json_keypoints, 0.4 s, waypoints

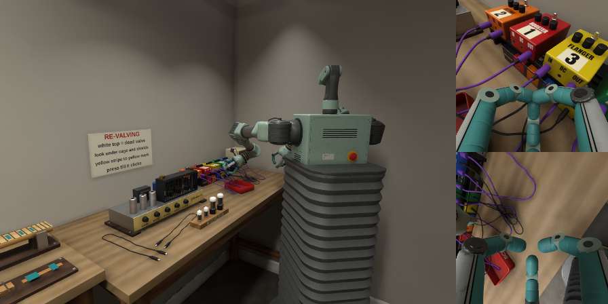R 485 82 128, 42 38 -82, -61 -56 -57, 20, tips 0 -18 133, 15 9 132, -15 9 133. L 573 409 82, -4 85 -52, 81 34 48, 2, tips 0 9 131, 6 -2 134, -11 -4 133. Base. Camera -987 567 482, 98 -11 -17, -11 -99 1
{"right": {"points": [434.4, 36.2, 227.0, 496.6, 92.9, 139.2, 472.5, 70.8, 116.8], "thumb": [0.0, -17.8, 133.0], "index": [15.4, 8.9, 132.3], "middle": [-15.4, 9.1, 132.9]}, "left": {"points": [577.8, 306.6, 144.9, 581.6, 412.4, 87.4, 564.1, 405.2, 77.0], "thumb": [0.0, 9.0, 130.6], "index": [5.7, -2.0, 134.1], "middle": [-10.8, -3.6, 133.4]}, "base": [0.0, 0.0, 0.000]}

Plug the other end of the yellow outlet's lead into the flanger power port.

{"right": {"points": [434.1, 46.1, 219.0, 496.8, 103.3, 131.8, 472.3, 80.8, 108.8], "thumb": [0.0, -18.0, 133.0], "index": [15.9, 9.7, 132.9], "middle": [-15.6, 9.2, 133.0]}, "left": {"points": [579.3, 309.0, 140.7, 582.8, 414.6, 82.9, 566.7, 407.9, 73.2], "thumb": [0.0, 3.3, 127.0], "index": [-9.3, 5.0, 122.1], "middle": [3.1, 2.0, 122.7]}, "base": [0.0, -0.1, 0.000]}
